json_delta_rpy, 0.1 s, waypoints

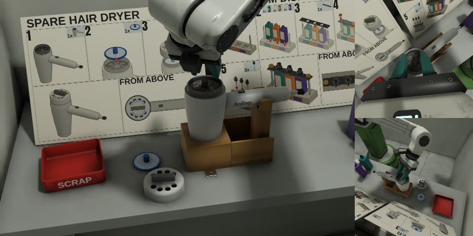R 500 -414 224, -28 -54 -79, -89 46 0, 34. Camera 637 367 643, -8 -82 -56, -99 12 -4

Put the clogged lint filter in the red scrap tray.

{"arm": {"position": {"x": 0.0, "y": -0.3, "z": -5.3}}}
